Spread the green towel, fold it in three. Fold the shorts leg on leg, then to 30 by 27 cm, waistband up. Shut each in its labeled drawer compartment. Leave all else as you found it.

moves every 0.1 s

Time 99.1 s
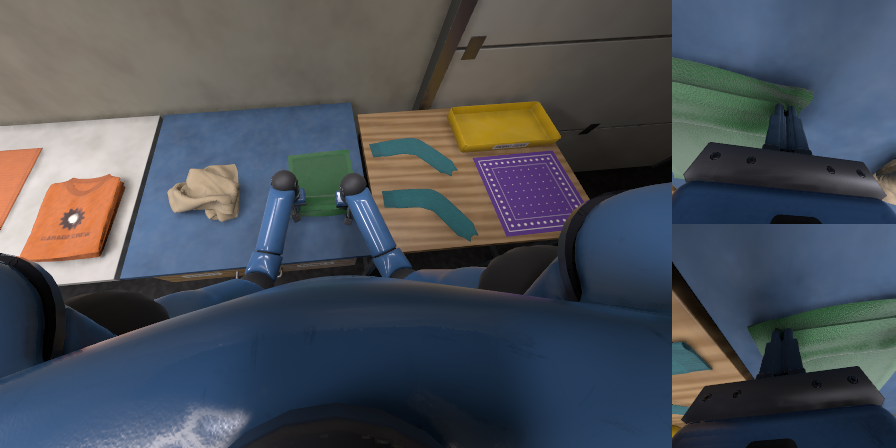C567 R509699353497598520401499489004e545648269 L459701353499599514401500489005e448646266 E494567

hold
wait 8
R500496502499500499500 L499497500499500501500
R500493504497501499500 L500493501497500501500
R500490507494501499500 L500490503496500500500
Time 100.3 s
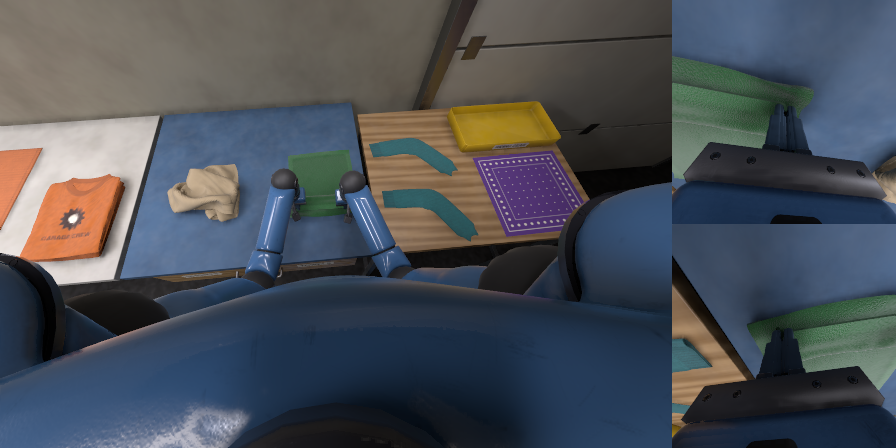C567 R509698354497598519401500489004e544648271 L459700353498599513401500489005e448646267 E494567

R500488509493500499500 L501487505495500500500
R500489509493500499500 L501487505495500500500
R500491509493500499500 L501489505495500500500
R500493509493500499500 L501492505495500500500
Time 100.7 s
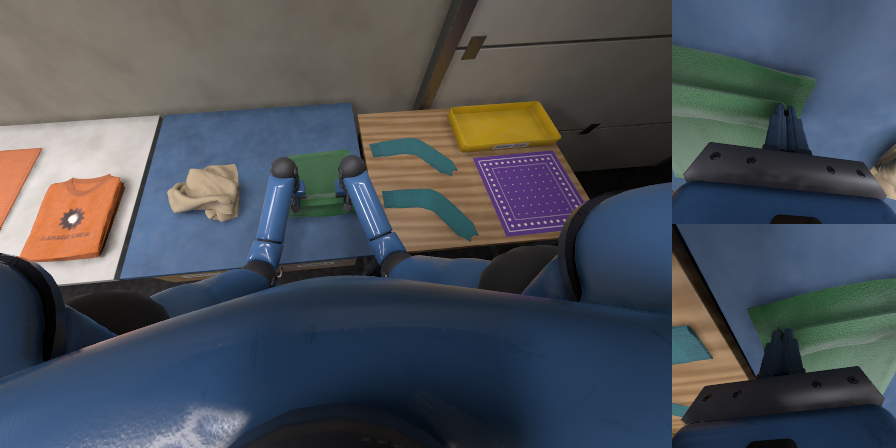C567 R509693358499600508401500489004e540645281 L459694355499600505401499489004e449644273 E494567

R500495510493500499500 L501494506495500499500
R499498510493500499500 L500498506494500499500
R499500510493500499500 L499500507493500500500
R500501511493501499500 L500500508493500500500
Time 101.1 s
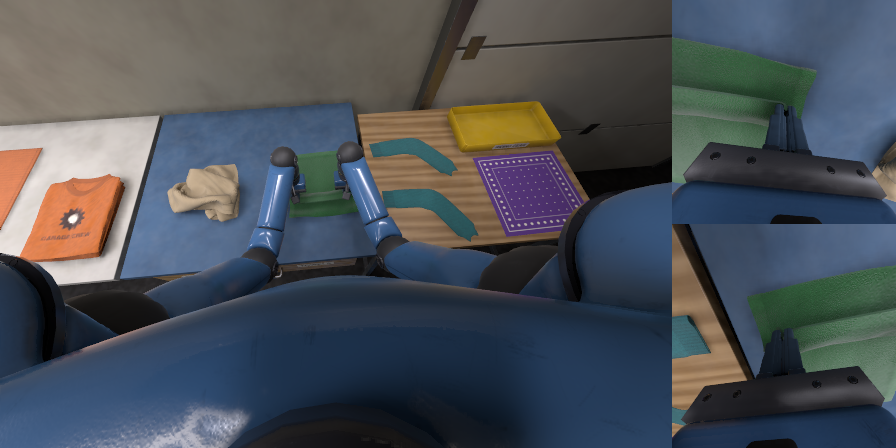C567 R509692363501600497401500489004e537641291 L459693358500600496401499489004e449641282 E494567

R500502511493501499500 L500501508493500499500
R499503511493500499500 L500502508493500499500
R499504511493500499500 L499503508493500499500
R500506512493500500500 L499505509493500499500
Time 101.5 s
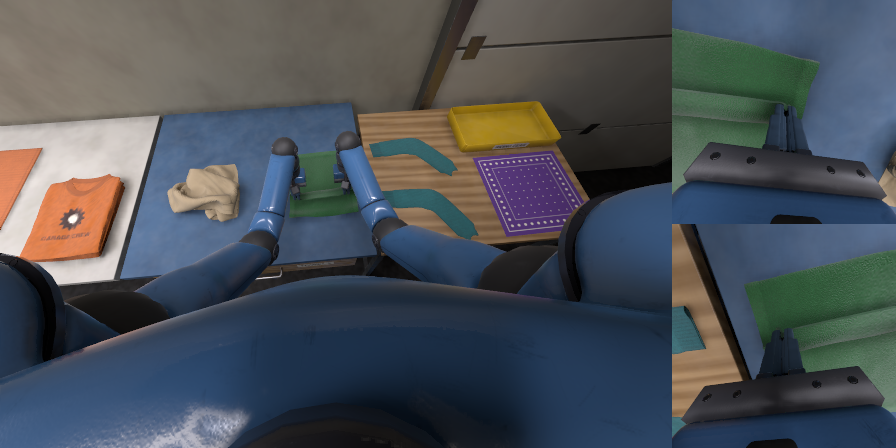C567 R508693368503599485401501490004e534635301 L459694362501599484401500489004e450635291 E494567

R500508512493500500500 L499506510494500500500
R500508509495500499500 L499506509495500500500
R500506506496500499500 L499505506496500500500
R500503503
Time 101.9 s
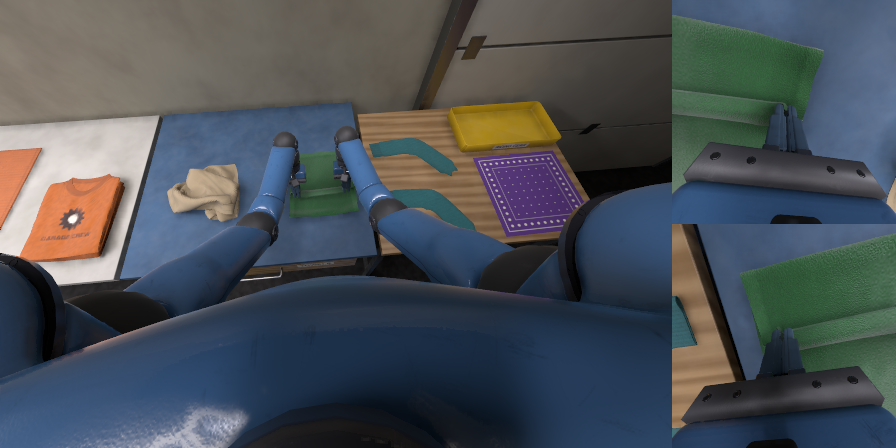C567 R508697372503597476401501490004e532628311 L459697365502597476401499489004e450628300 E494567

L500500500500500500500
hold
hold
hold
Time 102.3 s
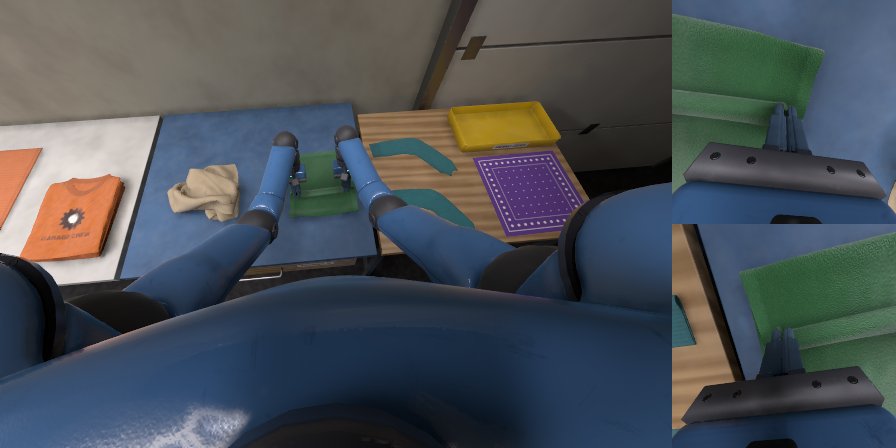C567 R508697372503597476401501490004e532627312 L459697366502597476401500489004e450628301 E494567

hold
R500500500500500500536 L500500500500500500536
hold
hold
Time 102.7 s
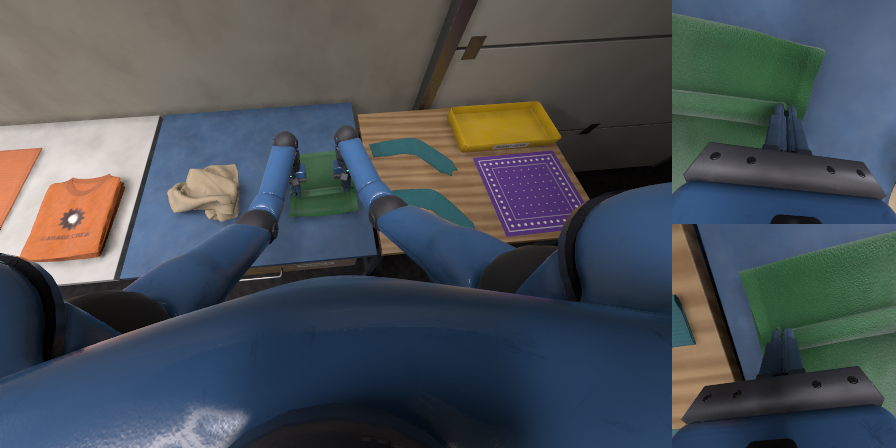C567 R508697372503597476401501490004e532627311 L459697366502597476401500489004e450628301 E494567

R500499500
hold
hold
hold
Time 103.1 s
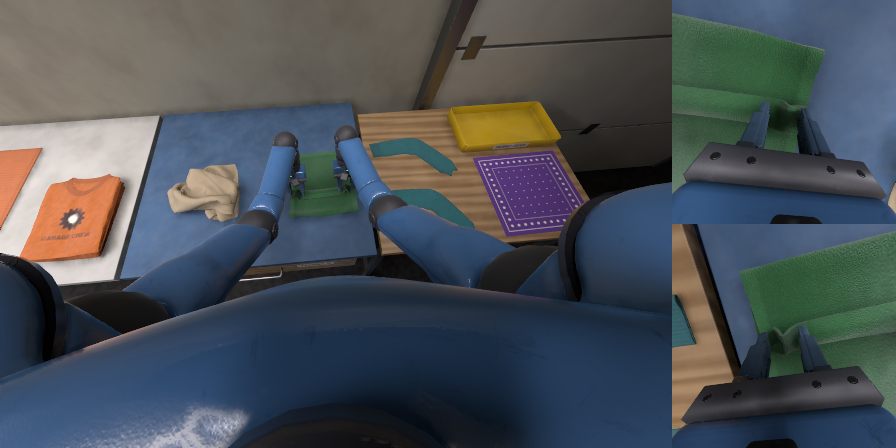C567 R508697372503597476401501490040e532627311 L459697366502597476401500489040e450628301 E494567

hold
R500500501501500500500 L499499501501500500500
R500500505504500501500 L499499505503500500500
R500500509507500501500 L498500509506500501500
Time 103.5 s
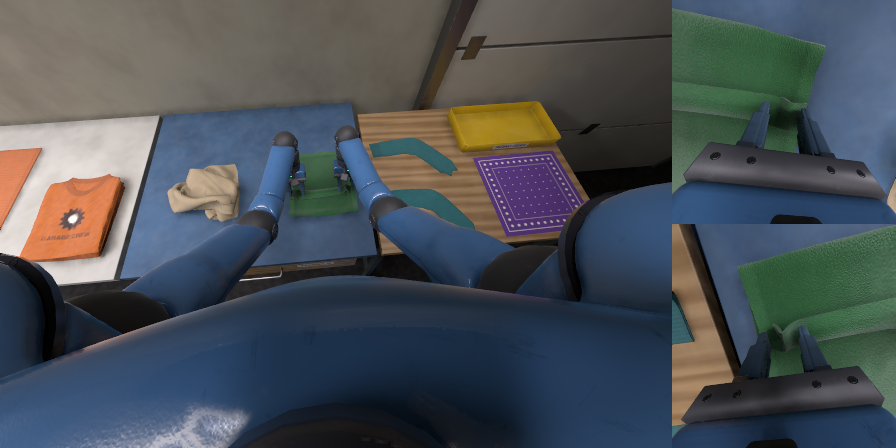C567 R508697374502598480401500490040e532628311 L459697367502598479401500489040e450628301 E494567

R500501513509500501500 L497501513509500501500
R499501515510500501500 L497501514511500501500
R499501515510500501500 L497500515511500501500
R499500514511500502500 L498500514511500501500
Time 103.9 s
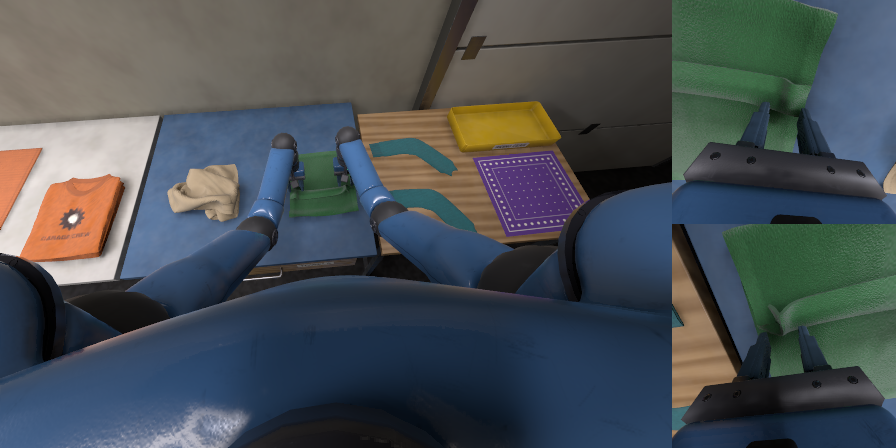C567 R508697380501600495401500490040e533630309 L457697374500600495401500489040e450631298 E494567

R500500513511499502500 L498499513511500501500
R501500511510499501500 L498499512510500501500
R500499510510500501500 L499500511509500501500
R500498509508500501500 L499498510508500500500
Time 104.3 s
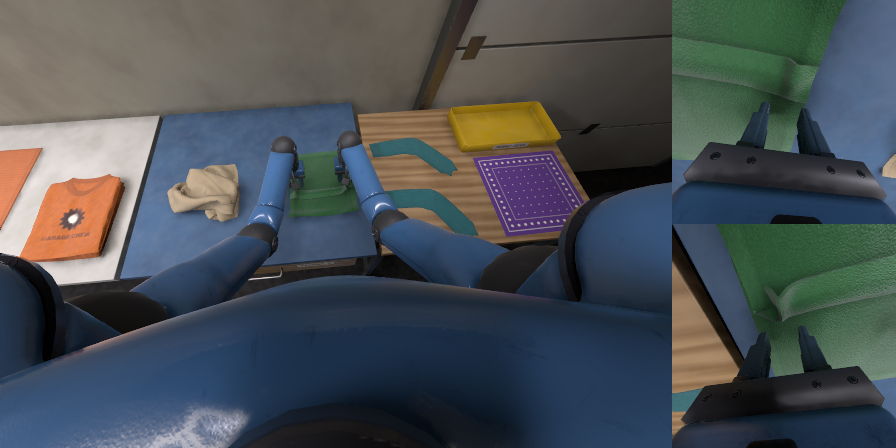C567 R508697385498599510401500489040e534633304 L456697379499600509401500489040e449633294 E494567

R500495509505500500500 L499495509506500500500
R500493508504500500500 L499492508504500501500
R500490507504500501500 L499490508504500501500
R501487506504500501500 L499487507504500500500
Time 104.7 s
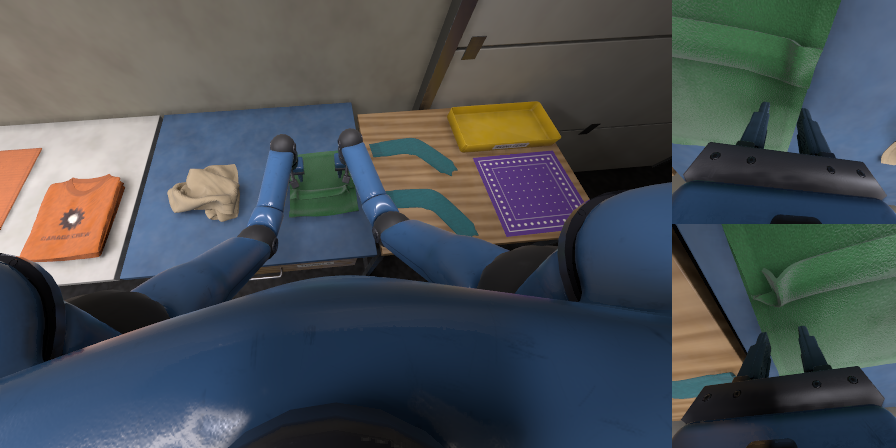C567 R508694389498599517401499489040e535634303 L456694382498599516401500489040e449634293 E494567

R501484506503500500500 L499485506504500500500
R501482505503500500500 L500482506504500500500
R500481505504500500500 L500481506503500500500
R501483504504500500500 L499483505503500501500
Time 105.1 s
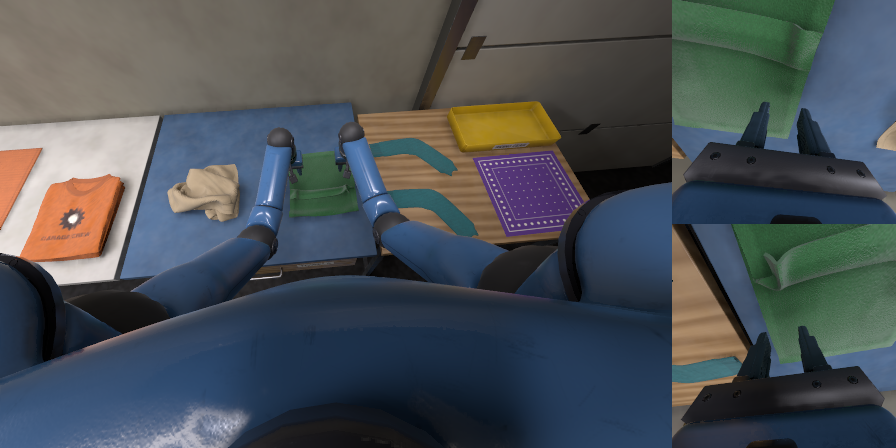C567 R508686391497597522401500489040e535634303 L456686385498598522401500489040e449634293 E494567

R501486503 L499486503
R501491501501501500500 L500491501501500500500
L500496501501500500500
hold
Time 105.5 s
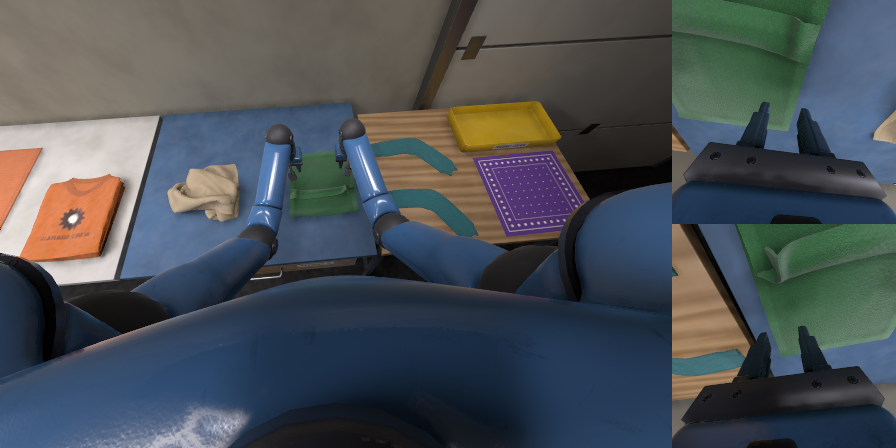C567 R509683392498597524401500490040e535634302 L455683386497597524401500489040e449634293 E494567

hold
hold
R500500494502499501496 L501501493502500500496
R500501487505499501500 L501502486505500500500
R500503478508500501500 L501502478507500501500
